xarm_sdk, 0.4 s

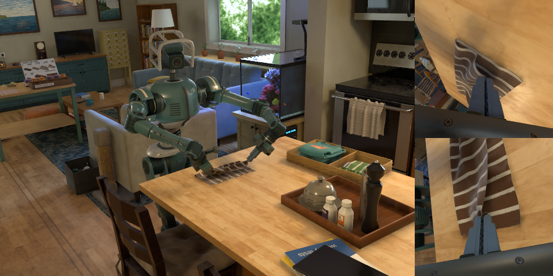R 492 -134 56, -34 54 -77, 91 -1 -41, 2. L 500 125 50, -36 -58 -73, 91 -3 -41, 2. Base. Camera 1922 -1151 843, -77 55 -33, 60 80 -5
right.set_servo_cartesian([492.3, -133.9, 56.1, -152.0, -29.3, 74.6])
right.set_gripper_position(17)
left.set_servo_cartesian([500.3, 124.9, 49.7, -150.6, 32.5, 104.8])
left.set_gripper_position(14)
base.move(0.0, 0.0, 0.0)

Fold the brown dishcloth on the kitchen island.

right.set_servo_cartesian([499.7, -133.6, 46.5, -149.5, -27.9, 73.3])
right.set_gripper_position(39)
left.set_servo_cartesian([506.9, 124.8, 38.8, -148.1, 31.4, 106.2])
left.set_gripper_position(0)
base.move(0.0, 0.1, 0.0)
